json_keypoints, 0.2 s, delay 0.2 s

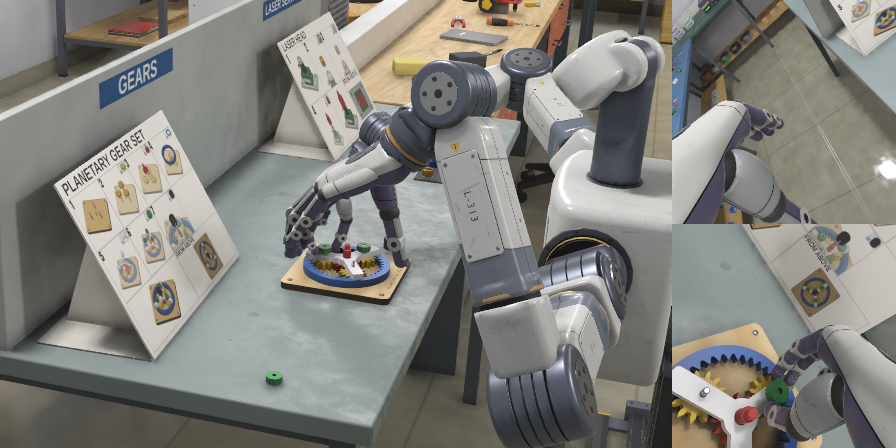R 533 -202 53, 1 0 -100, 84 54 1, 25, tips 15 27 124, 24 67 126, 6 67 125, -10 40 66, -21 39 60. L 322 457 339, 0 0 -100, -100 0 0, 96, tips 15 12 123, 21 -106 124, 4 -106 125, -13 -107 122, -28 -104 102. Camera 42 1581 828, 24 -90 -37, -96 -27 5
{"right": {"points": [531.6, -202.4, 173.0, 513.8, -214.0, 52.8, 551.6, -190.0, 53.2], "thumb": [15.1, 27.0, 123.9], "index": [23.6, 66.8, 125.6], "middle": [5.8, 66.7, 125.0], "ring": [-9.9, 40.0, 66.1], "little": [-21.1, 38.9, 59.5]}, "left": {"points": [321.8, 457.6, 458.9, 263.8, 457.4, 338.9, 379.8, 457.5, 338.9], "thumb": [15.1, 12.0, 123.1], "index": [21.1, -105.7, 124.2], "middle": [4.0, -106.2, 125.3], "ring": [-12.5, -106.9, 121.5], "little": [-28.1, -104.4, 102.2]}}

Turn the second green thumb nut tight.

{"right": {"points": [532.2, -202.1, 172.5, 516.8, -209.5, 52.4, 547.9, -193.6, 52.5], "thumb": [15.1, 29.4, 123.9], "index": [23.6, 58.9, 125.6], "middle": [6.3, 59.9, 125.6], "ring": [-9.9, 40.2, 65.4], "little": [-20.8, 38.8, 59.6]}, "left": {"points": [321.9, 457.7, 458.8, 263.8, 457.4, 338.9, 379.8, 457.6, 338.8]}}
